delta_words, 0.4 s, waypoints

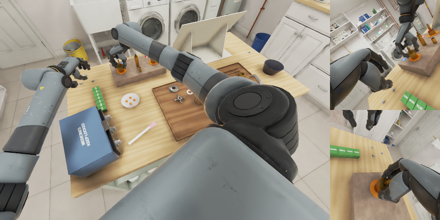R -260 501 637, -2 100 -4, -96 -1 27, 33, tips 16 22 123, 26 72 124, 6 71 124, -13 40 65. L -389 441 510, 4 88 46, -8 47 -88, 32, tips 17 -23 124, 26 -71 125, 6 -71 124, -15 -71 121. Base. Head -40 57. Camera 589, 0 83 55, 100 0 0

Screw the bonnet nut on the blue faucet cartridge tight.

R up 1 tipnear 1 cw 42 tipright 1 close 15t503524494i499489498m500490497r500500495 L right 0 open 1t500500500i500500500m500501500r500500500 B500500500
